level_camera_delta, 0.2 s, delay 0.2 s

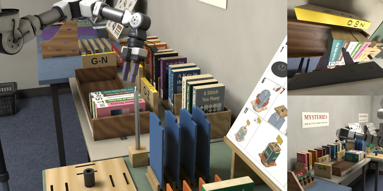R -70 482 1399, -22 92 -32, 63 -12 -77, 42. Base. Camera 630, -1 37 93, 100 2 0

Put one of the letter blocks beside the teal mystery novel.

R521495503510466495500 B500500500
